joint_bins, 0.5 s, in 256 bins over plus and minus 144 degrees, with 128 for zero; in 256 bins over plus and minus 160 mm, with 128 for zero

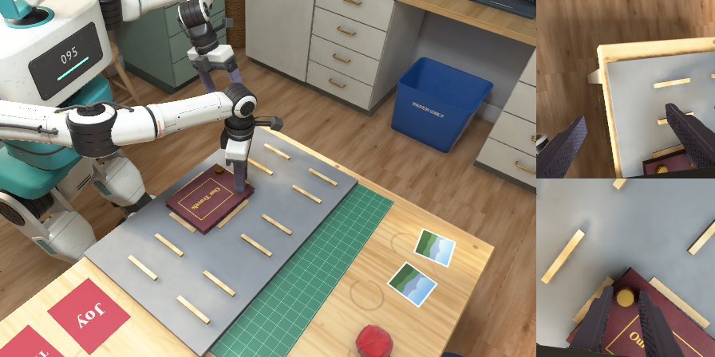R joints 92 -10 -101 49 -81 82 -139, 530 70 58, 0 0 -100, 28 -96 0, 34. L joints 81 67 -70 135 -104 93 -38, 406 260 142, 34 2 -94, 91 -24 33, 104. Torso joints 301. Base. Camera 869 -610 880, -25 64 -73, 92 39 3

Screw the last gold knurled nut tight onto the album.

128 128 129 128 127 128 110 0 128 128 128 128 128 128 128 207 128 128 128 128
